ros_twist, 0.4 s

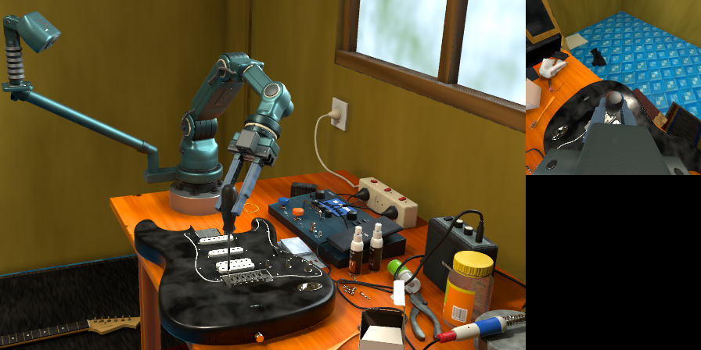R 456 -96 906, 43 -55 -71, -79 -61 0, 23. Camera 1474 -485 1359, -86 38 -34, 40 92 3

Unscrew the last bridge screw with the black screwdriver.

twist: {linear: {x: -0.004, y: 0.001, z: -0.002}, angular: {x: 0.00, y: 0.01, z: 1.03}}
gripper: {position: 0.000}
